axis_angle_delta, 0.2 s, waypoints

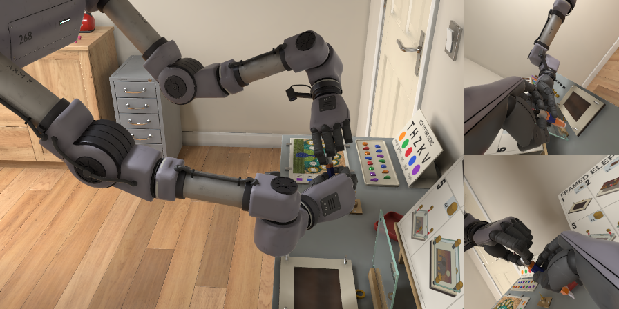R 638 73 193, -13 96 -26, 93 21 29, 8, tips 15 35 124, 21 59 125, 5 58 125, -12 43 56, -28 40 51. L 633 83 215, 30 -24 -92, -1 97 -26, 6, tips 14 -30 108, 22 -60 110, 5 -44 69, -11 -40 61, -27 -38 56. Base. Camera 705 -779 712, -27 83 -49, 96 29 -3

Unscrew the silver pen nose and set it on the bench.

right position: 0.0 0.0 0.0; rotation: -0.53 0.11 0.84 0.1; gripper: 0.0; thumb: 0.3 3.4 -1.7; index: -0.1 -1.8 -0.8; middle: 0.0 -2.0 -1.2; ring: 0.0 -0.1 0.0; little: 0.0 0.0 0.0
left position: -0.2 -0.2 0.1; rotation: 0.30 -0.23 -0.93 27.0; gripper: 0.8; thumb: 0.0 0.1 0.0; index: 0.0 -0.1 0.0; middle: 0.0 0.0 0.1; ring: 0.0 0.0 0.1; little: 0.0 0.0 0.0
base: 0.0 0.0 0.0
